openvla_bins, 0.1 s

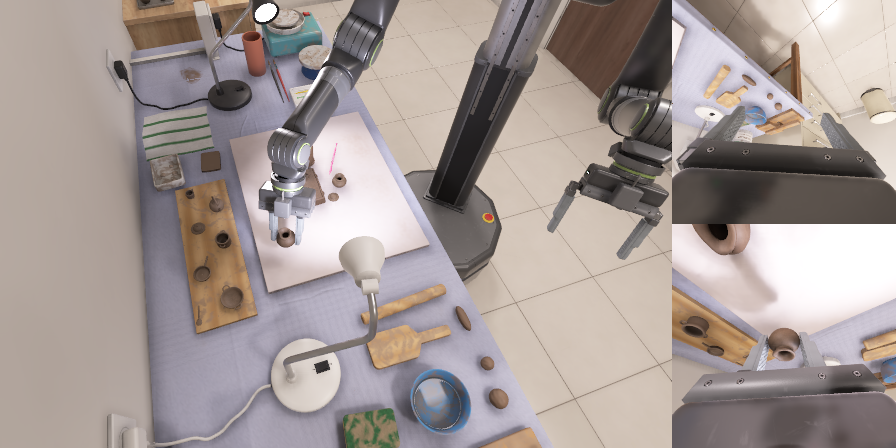R -111 28 848, -10 83 55, 98 18 -10, 44. L 449 25 678, -24 84 48, 89 38 -23, 110. Camera 1558, 1 -55 -84

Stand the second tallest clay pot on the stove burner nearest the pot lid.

129 125 130 128 128 128 97 128 128 128 128 128 128 255
